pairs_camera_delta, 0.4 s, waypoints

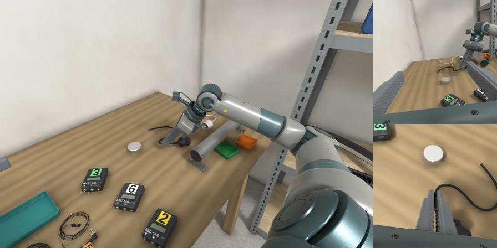R -78 69 744, -58 58 57, 24 -54 80, 5. L -433 60 424, 56 -40 73, 83 33 -45, 128. Camera 1331, 0 -83 -56

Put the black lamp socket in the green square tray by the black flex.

R: position x=+37 y=-104 z=-60 rotation rx=+0.4 ry=+7.4 rz=+5.9 grip=-4 | L: position x=+0 y=+0 z=+0 rotation rx=+0.1 ry=+0.0 rz=+0.0
